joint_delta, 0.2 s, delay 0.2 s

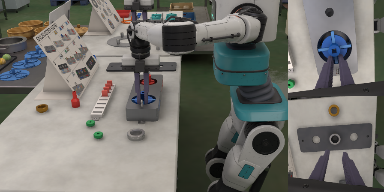R joints 95 56 -79 99 -85 104 -33, 461 -300 173, 0 0 -100, -98 22 0, 35. L joints 99 49 -103 116 92 -81 -22, 404 196 63, 1 0 -100, -100 -1 -1, 15. Torso joints 362. Base. Camera 249 1441 633, 11 -91 -41, -99 -10 -4

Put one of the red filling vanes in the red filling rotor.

R500500500499500500499500 L523490521488533471519509 B500500500
